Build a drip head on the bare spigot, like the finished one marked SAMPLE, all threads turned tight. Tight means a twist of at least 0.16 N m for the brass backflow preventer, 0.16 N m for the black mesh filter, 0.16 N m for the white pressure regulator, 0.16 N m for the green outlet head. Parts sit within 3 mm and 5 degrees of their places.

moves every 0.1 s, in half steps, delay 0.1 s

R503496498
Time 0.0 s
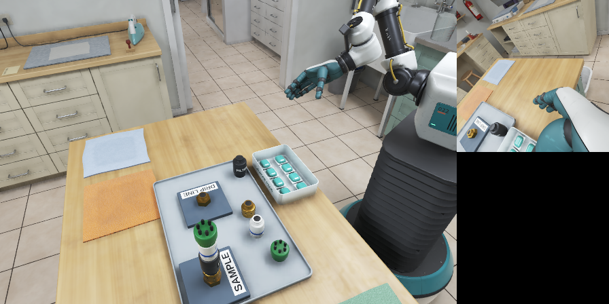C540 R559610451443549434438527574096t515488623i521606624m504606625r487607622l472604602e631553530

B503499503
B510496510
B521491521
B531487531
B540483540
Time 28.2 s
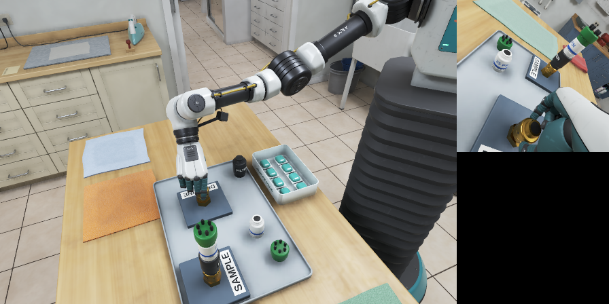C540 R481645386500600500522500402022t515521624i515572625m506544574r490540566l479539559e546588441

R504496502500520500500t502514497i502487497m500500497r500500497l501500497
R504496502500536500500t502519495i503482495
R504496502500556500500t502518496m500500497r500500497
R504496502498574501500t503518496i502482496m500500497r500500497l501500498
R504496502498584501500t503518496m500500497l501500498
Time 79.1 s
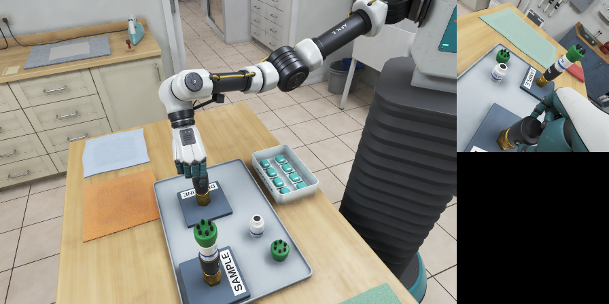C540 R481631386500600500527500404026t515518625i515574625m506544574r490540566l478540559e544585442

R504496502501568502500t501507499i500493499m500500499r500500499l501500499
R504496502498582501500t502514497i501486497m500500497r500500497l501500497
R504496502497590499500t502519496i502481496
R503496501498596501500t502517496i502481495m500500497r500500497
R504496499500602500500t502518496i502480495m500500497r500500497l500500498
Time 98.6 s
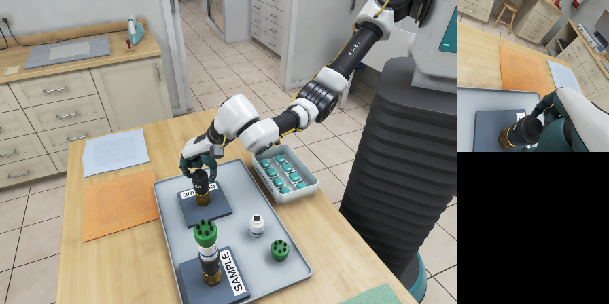C540 R481633386500600500401500515030t515515624i515578625m506543567r490542559l478541553e565606431

R503496501500376500500m500500505r500500504l500500503
R503496501500378500500r500500502l500500502
R503496501499384498500r500500502l500500502
R502494499499390498500m500500501
R502494499499396498500r500500502
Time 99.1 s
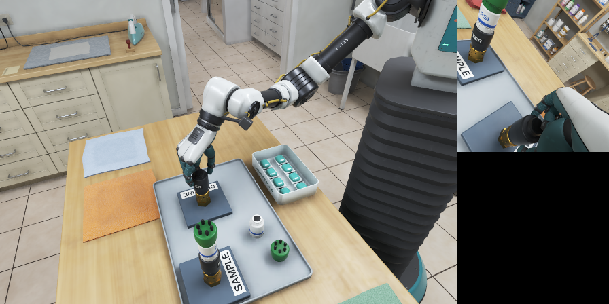C540 R482633386500600501435501424030t515515624i515577625m506543573r490541565l478540559e556606455

R502494499499402498500r500499501
R503496501499406498500
R503496501499416498500
R503496501499426498500
R504494499499442498500
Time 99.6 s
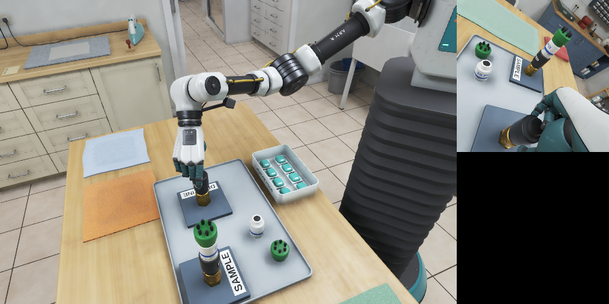C540 R481633386500600501508501400030t515515624i515577625m506543574r490540566l478540559e546593450

R506494501498468501500
hold
R505496504
hold
Rt500505500i500495500
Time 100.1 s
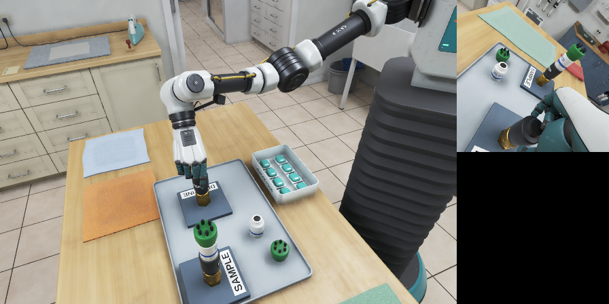C540 R481633386499600500527500404030t515515624i515577625m506543574r490540566l478540559e544586442

R504496499
R504496499500502500500t500505500i500495500
R506496501500504500500t500501500i500500499
R504496502500506500500t500506499i500493499m500500499
R504496502500514500500t501514497i501487497m500500497r500500497l501500498
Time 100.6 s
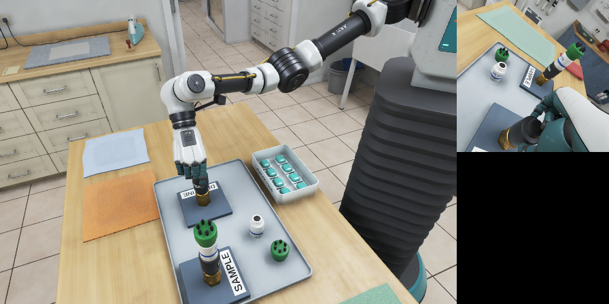C540 R481633386500600500525500403025t515519625i515574625m506543574r490540566l478540559e544587443

R503494501500524500500t501519496i502481496
R504496502501550502500m500500497r500500497l501501497
R504494502500572500500t502519496i502481496m500500497r500500497
R504496502498588501500i502482496m500500497l501500498
R503496501498594501500m500500497r500500497l500500498
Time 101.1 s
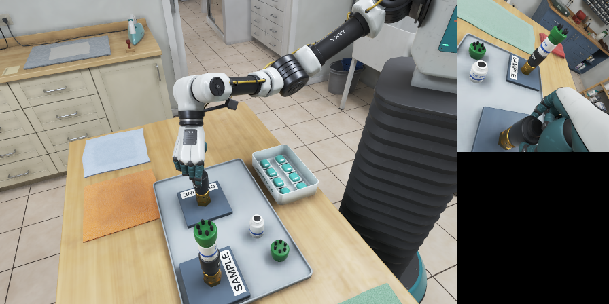C540 R481633386500600500488500401022t514521624i515573625m506543569r490540562l479540556e547595452

R503496501500598500500
R503496501500602500500m500500497r500501497l500500498
R503496501500610500500
R503496501500618500500m500500497r500501498l500501498
R503496501500626500500
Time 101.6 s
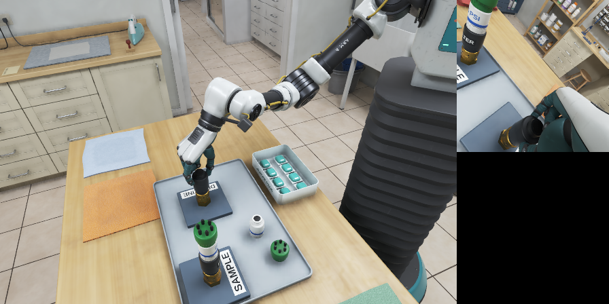C540 R481633386500600500417500444022t514521624i515573625m506543565r490541558l479540553e557607454

R503496501501628502500
R504496502503626501500t503518496m500501499r500501499l500501499
R504496502502620499500
R504494502502610499500
R504494502503590501500m500501499r499501499
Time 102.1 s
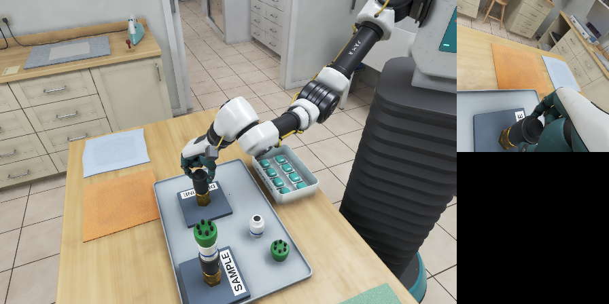C540 R481633386500600499414500551023t515521624i515572625m506544563r490542557l478542551e564601425

R503494501503576501500
R503494501500566500500
R504494502498546501500
hold
R504494502500504500500
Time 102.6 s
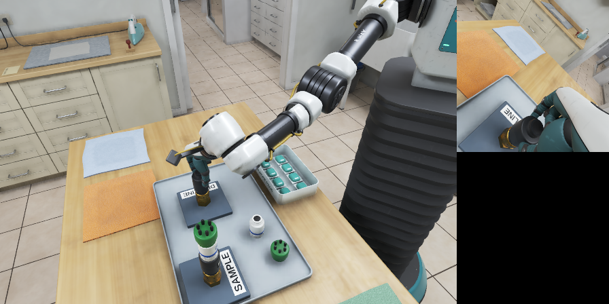C540 R481633386499600500446500584023t515521624i515572625m506545562r489542556l478542551e561586413

hold
hold
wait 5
R503492501500498500500t501511498i501489498
R503492501500494500500t500502500i500498500
R503492501500482500500t500498500i500502500
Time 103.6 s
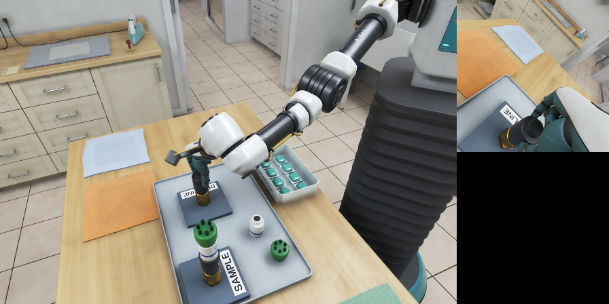C540 R481633386500600500445499583024t515520625i515573625m506545562r489542556l478542551e561586413

R504494502500468500500t500496500i500504500
R504496502500446500500t500496500
R504498502500428500500i500502500
R504498502500416500500m500499504r500500503l501498502
R504498502500402500500m500499506r500499504l500499503
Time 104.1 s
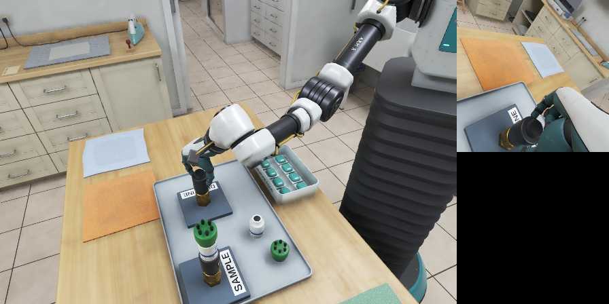C540 R481632386500600500416500555030t515516625i515577625m506545562r489542556l478542551e564598421

R501496502500388500500r501497504l501498505
R501496502500380500500m500500506r500499505l500499503
R503494501500376500500t500501500m500500506r500500504l500500502
R504496499499378498500r500500504l500500502
R504496499499380498500m500500503r500500502
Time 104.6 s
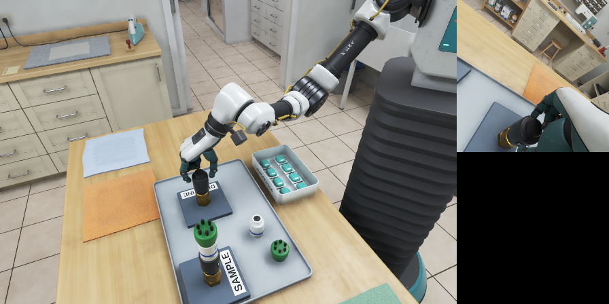C540 R481633386499600501412500453030t515516625i515577625m506544573r490541564l478540557e559608449

R503496501499386498500r500500502
R502496499497394499500l501500501
R502494499497400499500l501500501
R502494499499404498500r500500501
R501494502499412498500l500499501
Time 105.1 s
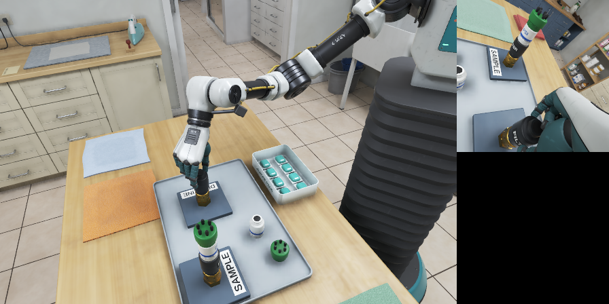C540 R481633386499600501474500404029t515516625i515577625m506544574r490540566l479540558e550600457

R503496501499418498500
R504496499500442500500
R506494498500468500500
hold
hold
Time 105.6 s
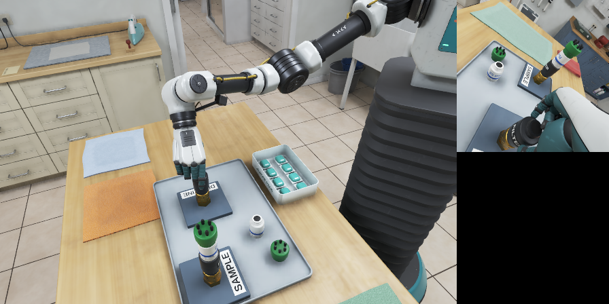C540 R481633385500600500523500403029t515516625i515577625m506544574r490540566l478539559e544587443

hold
hold
hold
R504498499
hold
hold
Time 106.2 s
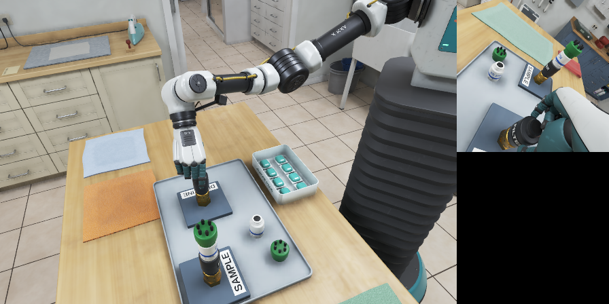C540 R481633386500600500523500403029t515516625i515577625m506544574r490540566l478539559e544587443

R504496502t500502500i501499500
R504496502500502500500t500505500i501495500
Rt500505500i500495500
R504496502500504500500t500505500i500495500
R506496501500506500500t500502500i500499500
R504496502500516500500t500510498i501490498m500500499r500500498l501500499
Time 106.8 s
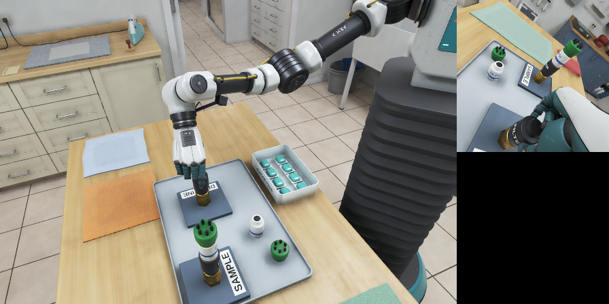C540 R481633386500600500521500402025t515519625i515574626m506544574r490540566l478539559e544587444

R504496502498526501500t502519495i502481495m500500497r500500497l501500497
R504496502499548503500t503525493i503476493
R504496502501568502500m500500497r500500497
R504496502500580500500t503525493i503476493m500500497r500500497l501501498
R503496501497586499500m500500497l501501498
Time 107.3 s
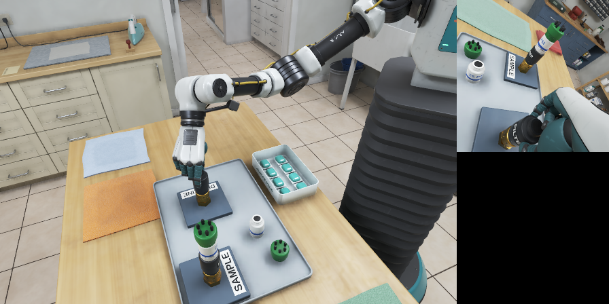C540 R481633386499600501484501401022t514521624i516573625m506544571r490540563l479539556e548596453

R504496499498590501500t503524494m500500497r500500497l501501498
R504496499500594500500m500500497l500500498
R504496499500600500500t504524494m500500497r500501497l500500498
R503496501500606500500
R503496501500608500500m500500497r500501498l500501498
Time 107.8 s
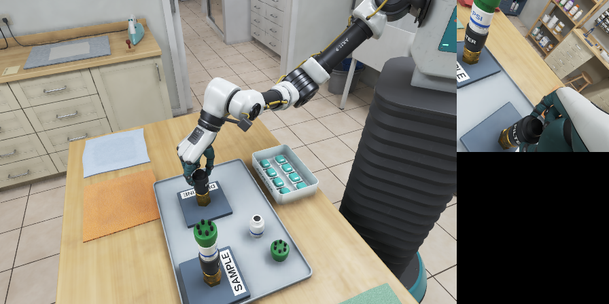C540 R481633386500600500419500442022t514521624i516572625m506544566r490541559l479540553e556607455

R503496501500604500500
R504494499502584499500i502476493m500501498r500501498
R504494499503562501500
R503496501502550499500
R503496501500546500500t505524493r499501499l500501500
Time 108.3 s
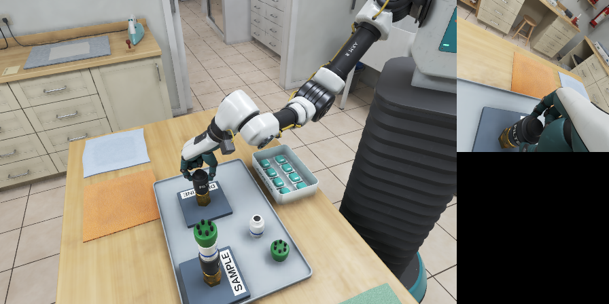C540 R481633386499600500400499509022t514521624i516572625m506545563r490542556l479541551e564608437

R503494501500544500500
R503494501500542500500
R504494502502534499500t508525493
R504494502502524499500
R503496501500488500500
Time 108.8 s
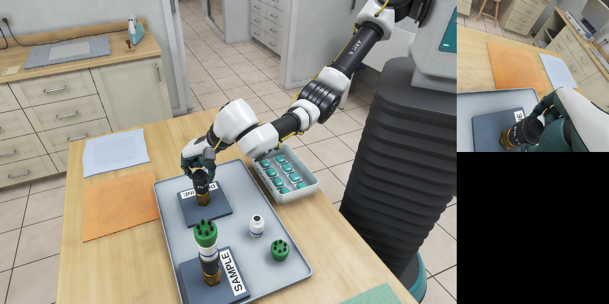C540 R481633386500600500409500541022t511521624i517572625m506545563r490543556l478542551e565604428

R503496501498482501500t510525493r500501500
hold
hold
hold
R503496501500510500500
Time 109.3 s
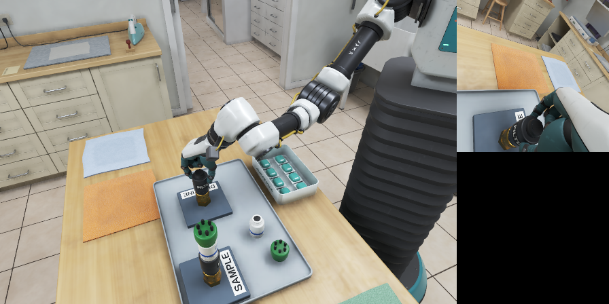C540 R481633386499600499406499534022t514521624i516572625m506545563r490543556l478542551e565605429

R503496501500518500500
R503496501500522500500
R503494501500522500500t510525493
R503494501500518500500
R503496501500514500500
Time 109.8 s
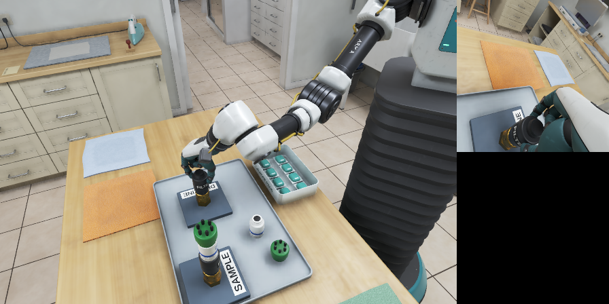C540 R481633386499600500412499547022t512521624i516572625m506545563r490543556l478542551e565603426

R503496501500510500500
R503494501500510500500t512525493
R503496501500500500500
hold
hold
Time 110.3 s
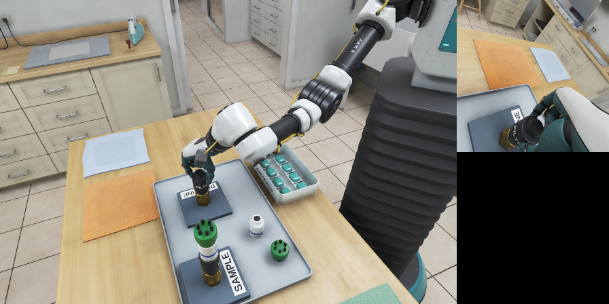C540 R481633386499600500413499550022t513521624i516572625m506545563r490543556l478542551e564601424

hold
hold
R503496501500498500500t509521495i501482495
Rt504508499i500493499
R503496501500496500500t500499500i500501500
R503494501500496500500t500497500i500503500
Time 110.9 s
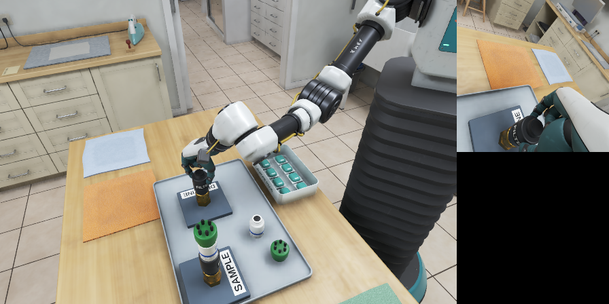C540 R481633386499600500412499548024t514520624i516573625m506545563r490543556l478542551e565602425

R503486501500492500500t500495500i500505500
R503474501502482499500t501490500i500510500m500499505r500500503l500500502
R504458499506458498500t501492500i499507500m500500506r500498506l501498505
R506450498508434497500t501496500m500500506r500499503l500499503
R518454491509418499500m500500506r500498505l501498505
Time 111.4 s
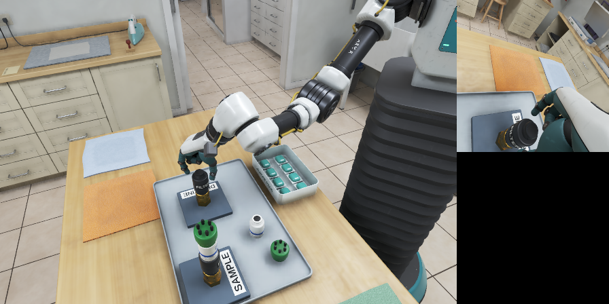C540 R481627385500600503403500522038t514510624i515582625m506544568r490542561l478540555e564604429

R528466484509414499500m500499505r500498504l500499504
R537480476510410501500r500499504
R538486475509410503500m500500502
R540492474508408505500r500500502l501500501
R540494476508410505500
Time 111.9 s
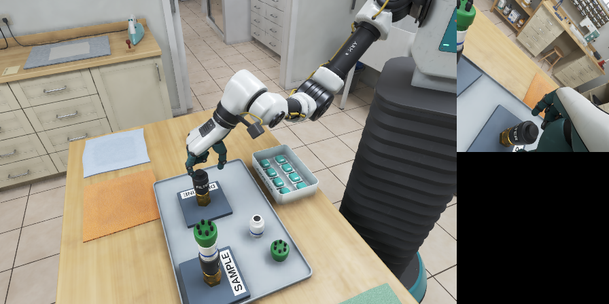C540 R488622381495599509410499457037t515511624i515582625m506544574r490540565l478539559e563608438

R539496479508412505500
R539496479507410507500
R539498479505410508500
R537500480503410508500
R538504482503410508500
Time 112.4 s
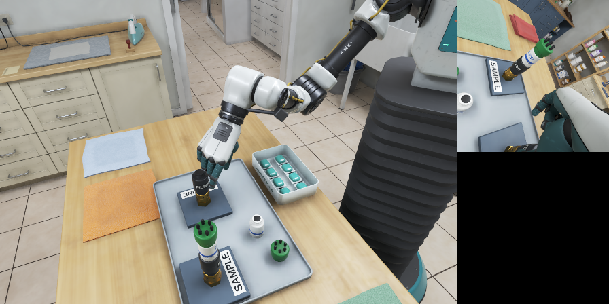C540 R497622375481598506472500404037t515511624i515582625m506544574r490540566l479539559e560608449

R538504482500410507500
R537504480498410508500
R537506480497412509500
R537510480495412508500
R539516479495412508500
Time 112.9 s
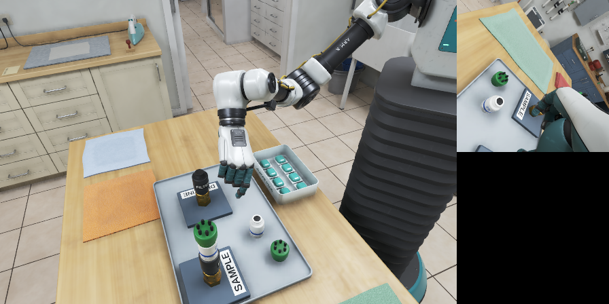C540 R505624370475596490539500408037t515511624i515582625m506544574r490540566l479539559e556605450

R542520477494412506500
R546528475494418506500
R543538474495442503500
R541548475497468502500
R531542485498488501500
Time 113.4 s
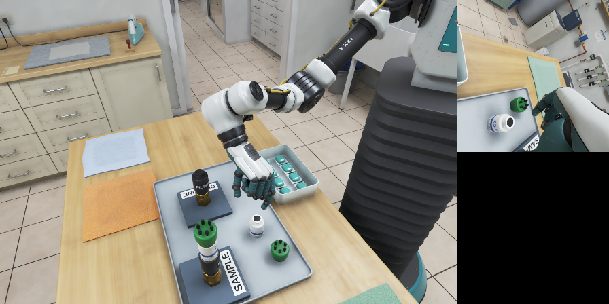C540 R515632363483594472586500449037t515511624i515582625m506544574r490540566l479539559e556602440

R519530492
R506512498
hold
R503496501
hold
hold
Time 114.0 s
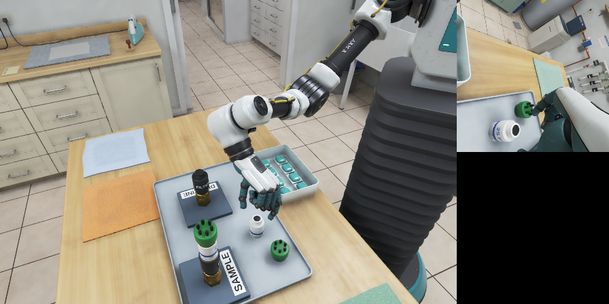C540 R518638361483594471587500451037t515511624i515582625m506544574r490540566l479539559e560604438

R503508501
R503520501
R504536502
R504544502
R504544502
R503536501
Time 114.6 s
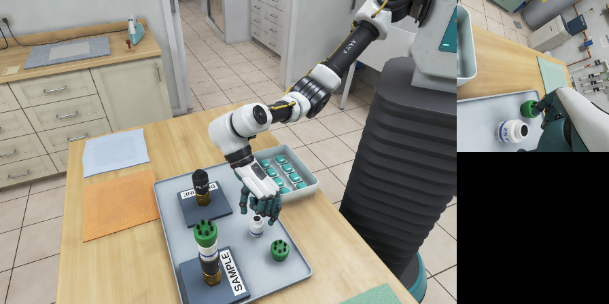C540 R518646361484594471587500451037t515511624i515582625m506544574r490540566l479539559e561606437

R503524501
R503514501
R503504501
hold
hold
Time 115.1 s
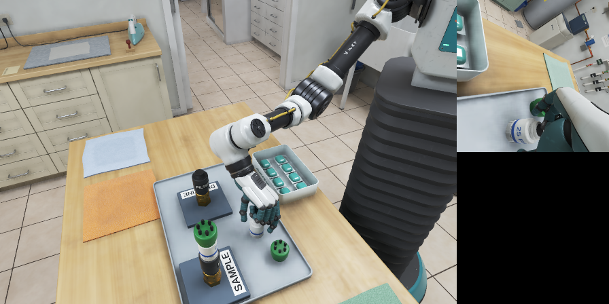C540 R518651361483594471587500451037t515511624i515582625m506544574r490540566l479539559e562607437

Rt500505500i500495500
hold
Ri500495500
Rt500504500i500495500
Rt500504500i500495500
Rt500504500i500495500
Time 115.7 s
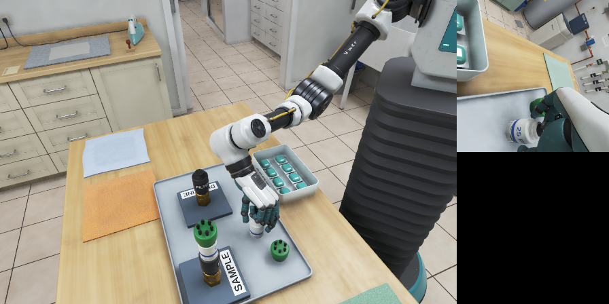C540 R518651361483594471587500451028t515517624i515575625m506544574r490540566l479539559e562607437

Rt500504500i500495500
Rt500504500i500495500
Rt500504500i500495500
Rt500499500i500498500
Rt501506499i501494499m500500499r500500499
Rt501513497i501488497m500500497r500500497l500500498
R503494501t501518496i502484496
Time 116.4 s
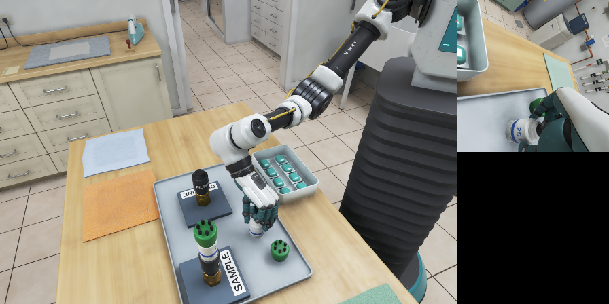C540 R518651361483594471587500451021t515521624i515569625m506544573r490540566l479539559e562607437

R503478501m500500497r500500497l501500497
R499456503500502500500t501518496i502483495m500500497r500500497
R491422508500504500500m500500497l501501498
R480396518500506500500m500500497r500500497l500500498
R461380528500508500500m500500497l500500498
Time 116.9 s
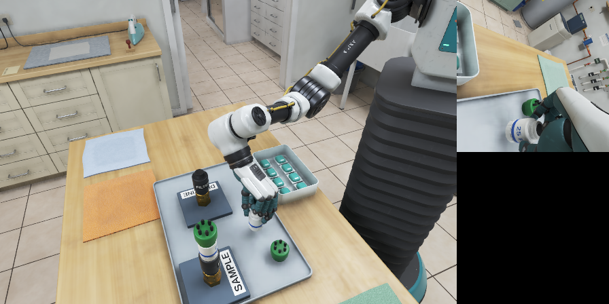C540 R517641362483594471586500450019t515522624i515568625m506544569r490540561l479540556e561606438

R444384539500508500500m500500497r500501497l500500498
R427396550500508500500
R419410558500508500500m500500497r500501497l500501498
R412428563500508500500
R408444565500506500500
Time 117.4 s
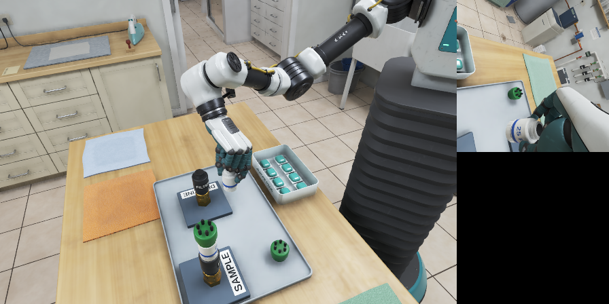C540 R500616373481594472583500444019t515522624i515568625m507544564r490541558l479540553e548594444

R417466559m500501499r500501499l500501499
R430484550500502500500
R457500533
R475506521r499501499
R494506509
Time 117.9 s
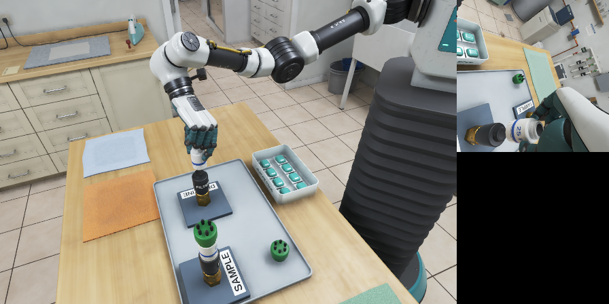C540 R482612385481594472581499442019t515522624i515568625m506545563r490542556l478541551e540579443

hold
R506496501501500502500
hold
hold
R504498502
R506502501
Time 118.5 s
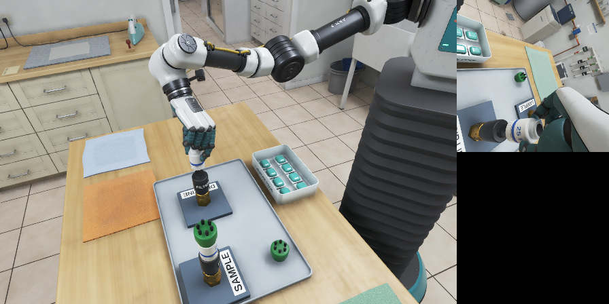C540 R481613386480594473581500442019t515522624i515568625m506545563r490542556l478542551e540578442

R506508501
R506508501
R506508501
R506508501
R506508501
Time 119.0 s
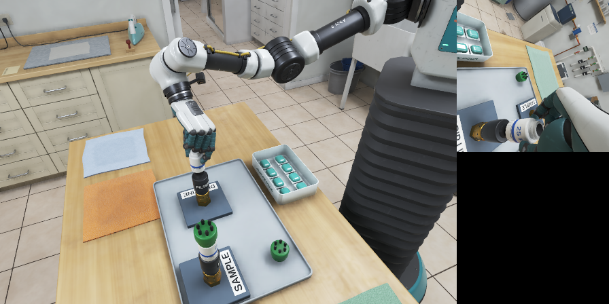C540 R482615386480594473581500442019t515522624i515568625m506545563r490542556l478542551e541579442

R506508501
R506508501
R506508501
R504508502
R504508502
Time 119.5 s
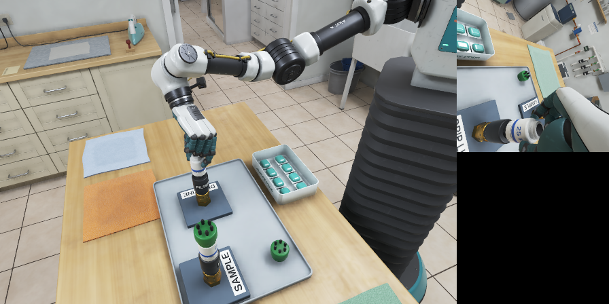C540 R482618386480594473581500442019t515522624i515568625m506545563r490542556l478542551e541580442

R506506501
R506506501t500517496i503483495r500501500
R506506501
R504494502
hold
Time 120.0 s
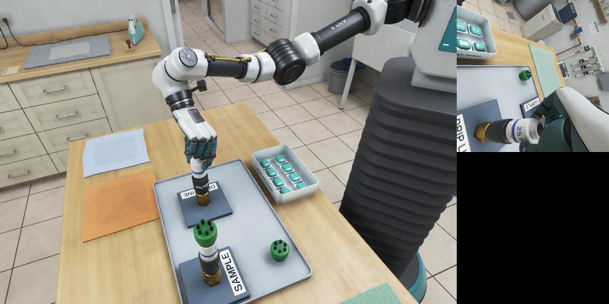C540 R482620386480594473581500442019t514523624i515568625m506545563r490543556l478542551e541580442

hold
hold
hold
hold
R506498501500512500500
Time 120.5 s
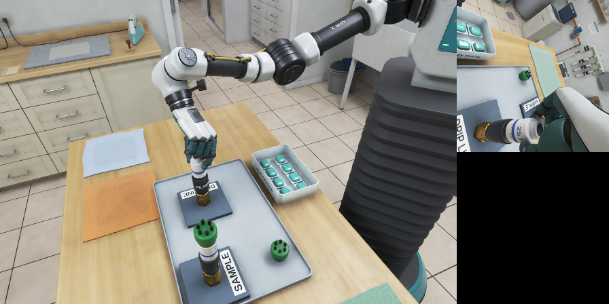C540 R482619386480594473581500442019t514523624i515568625m506545563r490543556l478542551e541580442

R504498499500526500500
R504498499501546502500
R504496499501562502500
R506498498500578500500
R505498497498588501500
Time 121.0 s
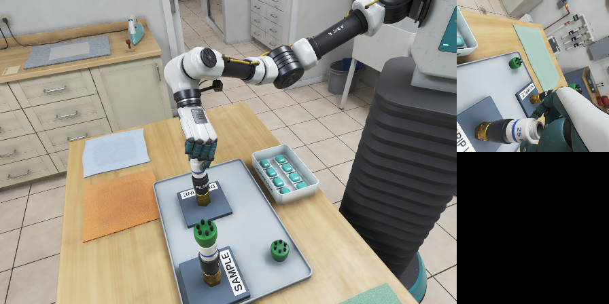C540 R482619386472594482558501418019t513523624i515568625m506545563r490543556l478542551e543588452

R504498495498596501500
R504498495499602503500t503517496
R501498494499606503500
R501498494499608503500
R499498496500608500500
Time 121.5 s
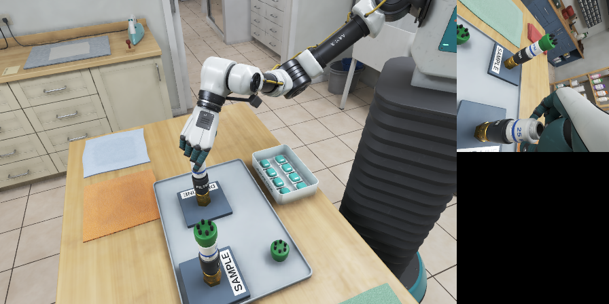C540 R481620385468594510471500404019t514523624i515568625m506545563r490543556l478542551e554604456

R499496496501612502500
R498498497501612502500
R499498498501610502500
R499498498503608501500
R499496498503606501500
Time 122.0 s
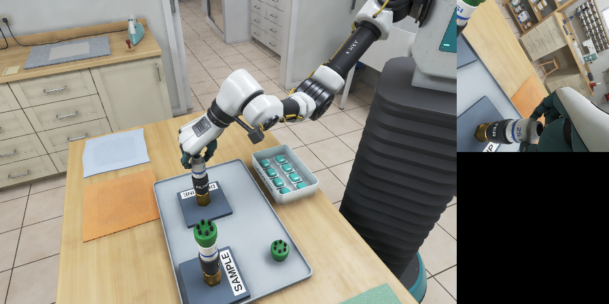C540 R481620386486595530409500458019t514522624i515568625m506545563r490543556l478542551e562606435

R500496500503598501500
R501496502501586502500
R501496502501574502500
R501496502501556502500t503518496i502484496
hold
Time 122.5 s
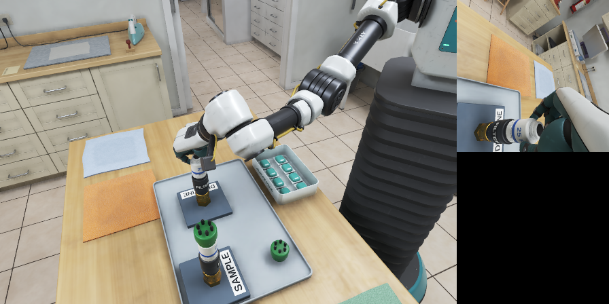C540 R481620386511594532406500534019t514522624i515568625m506545563r490543556l478542551e561585412

hold
R504496502500500500500
hold
Rt503513497i502487497
R503496501500498500500t501505499i501496499
